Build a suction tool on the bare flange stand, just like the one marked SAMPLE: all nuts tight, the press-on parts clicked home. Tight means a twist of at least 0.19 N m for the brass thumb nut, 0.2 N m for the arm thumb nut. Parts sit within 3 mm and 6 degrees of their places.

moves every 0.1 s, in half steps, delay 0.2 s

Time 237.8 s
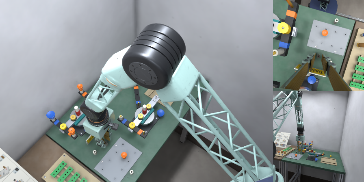C557 R459814384500600500451500413031e511627356

hold
hold
R500514500
R500526500
R500530500
R502524499
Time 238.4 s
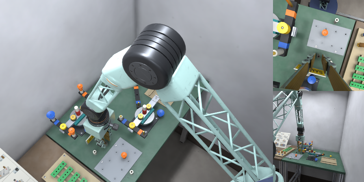C557 R459816384500600500451500413031e509629357

R500514500
hold
hold
R500498500500500500477
hold
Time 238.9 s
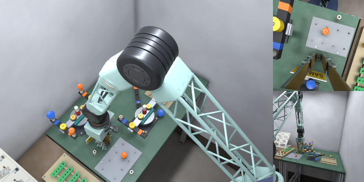C557 R459821384500600500451500413031e507631358

hold
hold
hold
hold
hold
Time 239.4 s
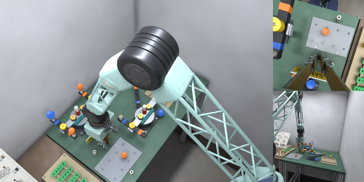C557 R459820384500600500451500413015e507631358

hold
R500480500
R500456500
R502424499
R503406501
R517390501499502498500
R534388501499506498500
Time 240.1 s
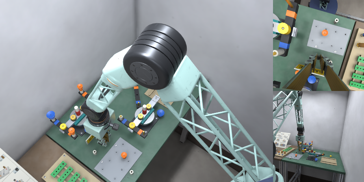C557 R459809384499600500451500413014e516622354

R564404503499508498500
R593428505499510498500
R614460505498510497500
R625482503498510497500
R623498504499508496500
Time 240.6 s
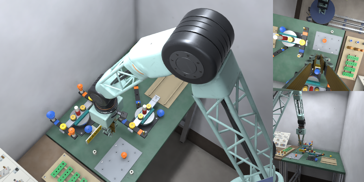C557 R471786385498600501446500416015e535608348

R616502504499508496500
R593506503
R569508502500502493500
R537508502
R516506502
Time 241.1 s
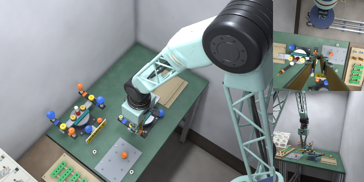C557 R501784386496600500441498420014e553599347

hold
hold
hold
hold
R500502500
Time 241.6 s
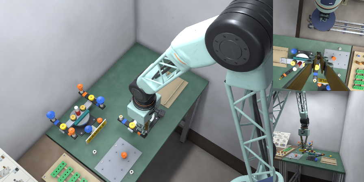C557 R506785386500600500440500420014e553599348

R500506500
R500510500
R500510500
R500510500
R500512500
R500512500
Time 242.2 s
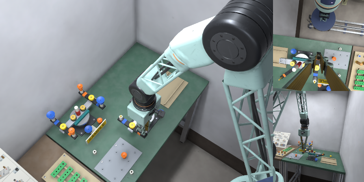C557 R506787386500600500440500420014e552600349

R500510500
R500510500501500502500
R500510500
R502510499
R500510500
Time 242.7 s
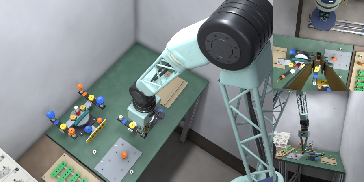C557 R506790386500600500440500420014e550602351

R500512500
R500512500
R500510500
R500508500
R500506500
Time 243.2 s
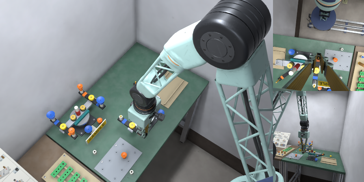C557 R506793386499600501440500420014e548603353

hold
hold
R500502500500500500510
R500502500500500500509
hold
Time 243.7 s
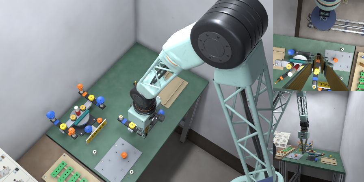C557 R506794386499600501440500420014e547603353

hold
R500488500
R502470503
R512450518500500500530
R526438543499496498500
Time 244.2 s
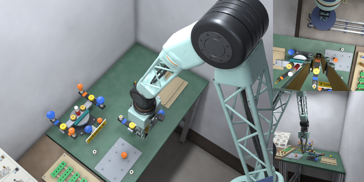C557 R506791387499600501440500420024e549602352

R545446571499490498500
R561472594499482498500
R568496609499478498500
R570504612501476497500
R565524601502478496500
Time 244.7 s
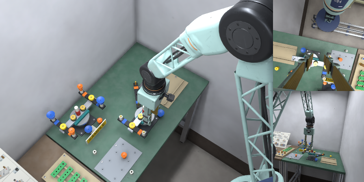C557 R518781406498600499450498413054e563599356

R555558586505482497500
R537596559505488497500
R519612526
R506608506
R500590500
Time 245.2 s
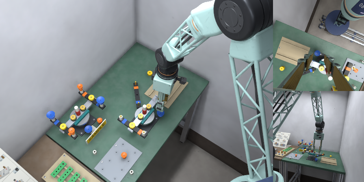C557 R530795424498600497463497407054e564606374

R502558499
R501530497
R501510497
R500502500
hold
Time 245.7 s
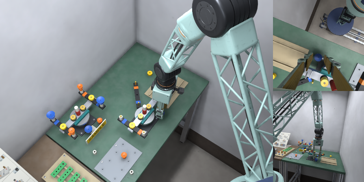C557 R530812424500600500462499407054e554617387

hold
hold
R500514500
R500526500
R500530500
R500522500
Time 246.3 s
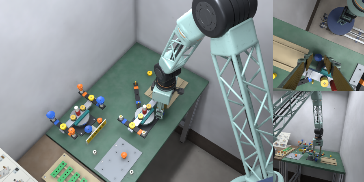C557 R530812424500600500462500407054e554618388

R500512500
hold
hold
R500500500500500500482
hold
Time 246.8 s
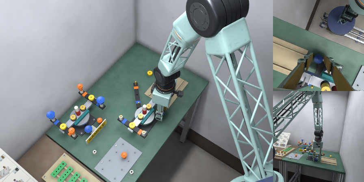C557 R530817424500600500462500407054e552622392

hold
hold
hold
hold
hold
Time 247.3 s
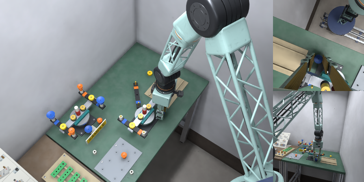C557 R530817424500600500462500407037e552621392

hold
R500482500
R500460500
R500430500
R500410500
R500392500
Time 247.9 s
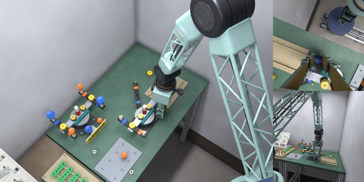C557 R530812424500600500462500407036e553619389

R496384498499504498500
R482384495499508498500
R463390488499512498500
R435410478497516499500
R410436469497516499500
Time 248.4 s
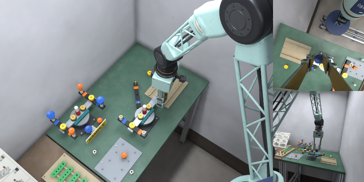C557 R528783423500600501459501409036e565603368

R393466463497516499500
R387486460497514499500
R384502460497514502500
R386510458497514502500
R394524460498512504500
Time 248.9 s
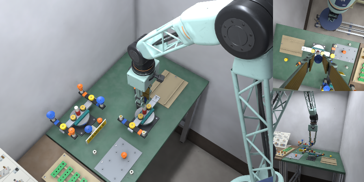C557 R500771413502600501446501416036e557601355

R407540466498508504500
R437550477
R466548489
R488532496
R496516498
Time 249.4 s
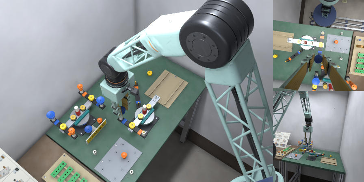C557 R480780406502600500440501420036e541608357

R500504500
hold
hold
hold
R500506500
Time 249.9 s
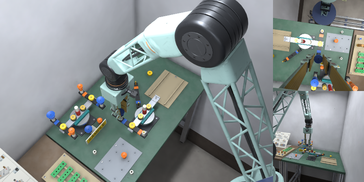C557 R480782406500600499440500420037e540609358

R500512500
R499514498
R499512498
R500508500
hold
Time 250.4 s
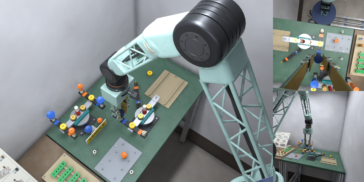C557 R480785406500600499440500420038e539610359

hold
hold
R500500500500502500490
R500500500500502500490
R500500500500500500490
hold
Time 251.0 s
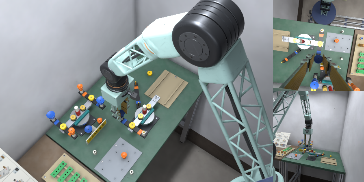C557 R480785406500600499440500420037e539610359

hold
R500504500
R500510500
R500514500
R500518500
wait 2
R500506500
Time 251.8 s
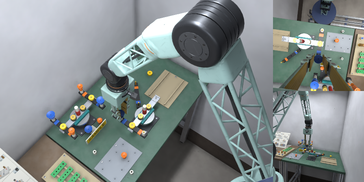C557 R480785406500600500440500420036e539610359

R500498500
R500496500
hold
hold
R500500500
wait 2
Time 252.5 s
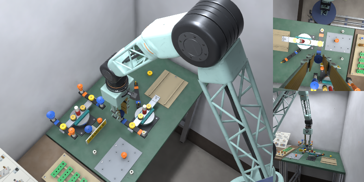C557 R480785406500600500440500420036e539610359

hold
R500500500500500500510
hold
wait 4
R500492500
R501472497
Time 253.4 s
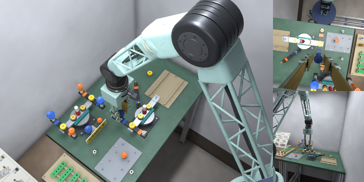C557 R480785406500600500440500420047e539610359

R502454484500498500495
R503452450500490500500
R505466415500480500500
R507484387500464500500
R508498375500454500500
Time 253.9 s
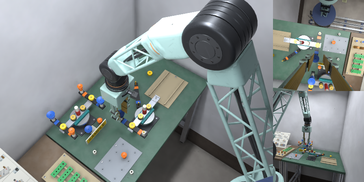C557 R480776396500600500446500416042e545604350

R507508373497456499500
R506528390497468499500
R505572432496484498500
R502610470494494499500
R499624496
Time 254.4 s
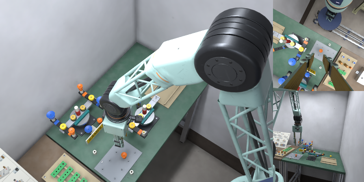C557 R482780369499600503474502403042e546599336

R502612499
R500590500
R500564500
R503532501
R502512499
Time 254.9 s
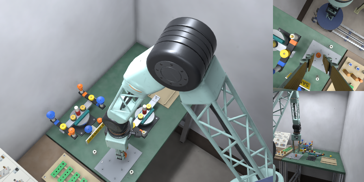C557 R482808367501600500475500403042e524613346

hold
hold
hold
hold
R498514501
R498526501
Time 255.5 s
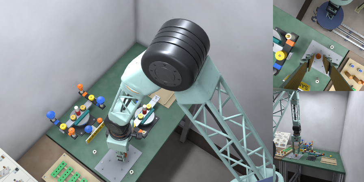C557 R482810367500600500475500403042e521616348

R500530500
R500522500
R500512500
hold
hold
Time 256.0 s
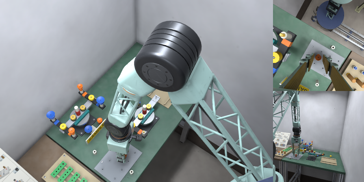C557 R482816367500600500475500403042e517620350

R500500500500500500482
hold
hold
hold
hold
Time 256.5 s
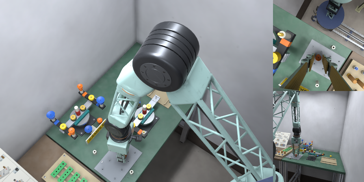C557 R482816367500600500475500403026e517620350

hold
R500480500
R500458500
R503430501
R501412502500502500500
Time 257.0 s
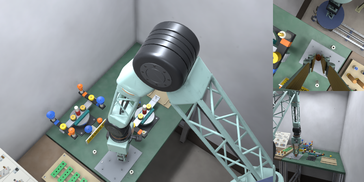C557 R482815367500600500475500403024e518619350

R509394506500512500500
R520388516500524500500
R542404534499534498500
R563428552498538497500
R578462563498536497500
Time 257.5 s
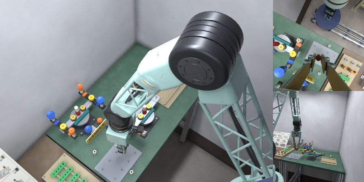C557 R485788370499600501464500407024e543602340

R582488565499532498500
R570504554501522497500
R550510539502512496500
R528510520
R511506509
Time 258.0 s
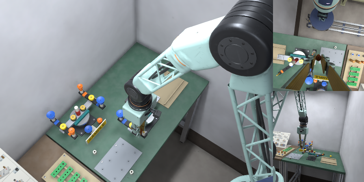C557 R502781384498600499441498419024e555598345

R504502502
hold
R500502500
hold
R500502500
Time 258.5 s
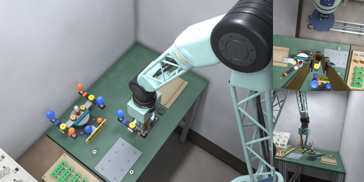C557 R506782386500600500440500420025e556598347

R500506500499500498500
R500510500
R500514500
R502512499
R500508500
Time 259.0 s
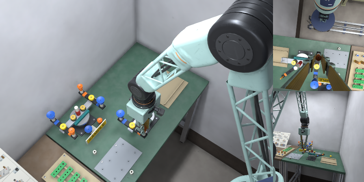C557 R506784386501600499440500420026e554599348

hold
hold
R500500500500500500490
R500500500500500500490
R500500500500500500490
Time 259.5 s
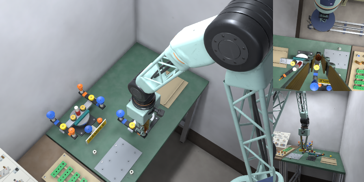C557 R506785386501600499440500420026e553600348

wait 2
R500504500
R500508500
R500512500
R500514500
R500516500
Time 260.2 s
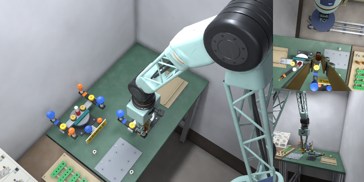C557 R506785386501600499440500420025e553600349

hold
hold
R500506500
R500498500
R500496500
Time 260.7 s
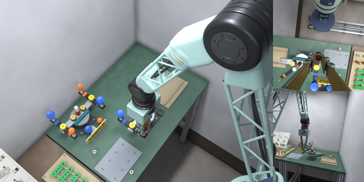C557 R506786386500600499440499420025e553600349

hold
hold
R500500500500500500500
hold
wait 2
R500500500500500500510
